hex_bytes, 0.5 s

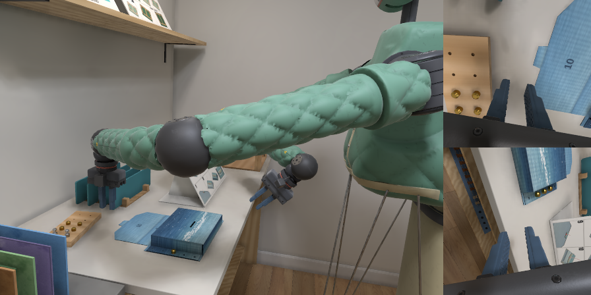R 143 433 1100, -68 71 18, -68 -71 18, 24. L -349 440 1033, 1 100 0, 97 -1 -25, 23. Base. Camera 517, 1 22 98, 100 -5 0

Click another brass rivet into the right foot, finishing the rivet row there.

7FC800802800800800C9453132F845800800800CB7800800800
